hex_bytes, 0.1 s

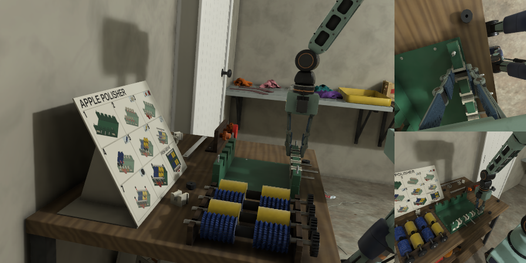R 336 319 1176, 0 100 0, 97 0 -23, 28. Base. Camera 400, 2 23 97, 100 -7 0

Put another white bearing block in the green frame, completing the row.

800800805800800800B2D800800800
